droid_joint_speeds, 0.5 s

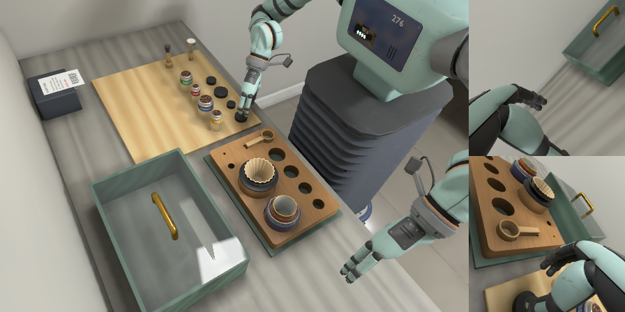R joints 13 41 -28 139 56 -96 52, 354 -144 837, 1 1 -100, 85 53 1, 41, tips 13 13 104, 20 67 106, 5 66 105. L joints 46 100 -39 118 91 -63 60, 479 382 1000, 0 0 -100, -100 0 0, 81, tips 13 10 103, 18 -89 104, 3 -89 105. Torso joints 233. Base. Camera 815 417 1529, -37 -49 -79, -85 53 8

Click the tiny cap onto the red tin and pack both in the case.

[-0.34, 0.14, 0.30, -0.03, -0.18, 0.16, 0.18, 0.48, 0.000, 0.000, 0.000, 0.000, 0.000, 0.000, 0.000, 0.000, 0.000, 0.00, 0.00, 0.00, 0.00, 0.00, 0.00, 0.00, 0.00, 0.000, 0.000, 0.000, 0.000, 0.000, 0.000, 0.000, 0.000, 0.000, 0.000, 0.000, 0.000, 0.000]
